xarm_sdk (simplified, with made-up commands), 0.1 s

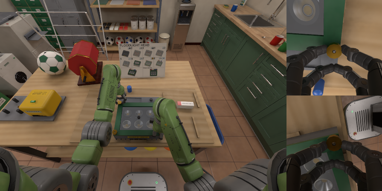R 359 -82 121, 0 0 -100, -98 21 0, 20, tips 18 -17 146, 18 18 146, -18 5 141, -18 -5 141. L 579 165 120, 0 0 -100, -4 100 0, 20, tips 19 17 146, 18 -18 146, -18 -5 141, -18 5 141. Base. Head 0 52. Camera 107 2 773, 62 0 -78, 0 -100 0
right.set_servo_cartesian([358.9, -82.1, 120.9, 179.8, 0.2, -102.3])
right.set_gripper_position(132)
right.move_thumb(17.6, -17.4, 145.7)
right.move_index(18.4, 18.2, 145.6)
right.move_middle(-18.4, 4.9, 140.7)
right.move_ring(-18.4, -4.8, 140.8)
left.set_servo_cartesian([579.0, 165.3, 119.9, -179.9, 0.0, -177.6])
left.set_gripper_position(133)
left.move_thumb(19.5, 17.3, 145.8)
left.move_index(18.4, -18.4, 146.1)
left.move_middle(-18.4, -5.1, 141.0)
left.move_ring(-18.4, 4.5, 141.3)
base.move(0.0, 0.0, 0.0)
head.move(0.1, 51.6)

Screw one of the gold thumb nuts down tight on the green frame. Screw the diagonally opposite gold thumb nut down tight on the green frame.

right.set_servo_cartesian([358.5, -84.3, 121.0, 179.8, 0.0, -102.3])
right.set_gripper_position(38)
right.move_thumb(17.6, -9.4, 142.7)
right.move_index(18.4, 6.1, 141.6)
right.move_middle(-18.4, -2.1, 137.7)
right.move_ring(-18.4, 2.2, 137.8)
left.set_servo_cartesian([582.0, 165.8, 121.1, -179.9, 0.0, -177.6])
left.set_gripper_position(40)
left.move_thumb(19.5, 9.3, 142.8)
left.move_index(18.4, -5.5, 142.1)
left.move_middle(-18.4, 2.9, 138.0)
left.move_ring(-18.4, -3.5, 138.3)
base.move(0.1, 0.0, 0.0)
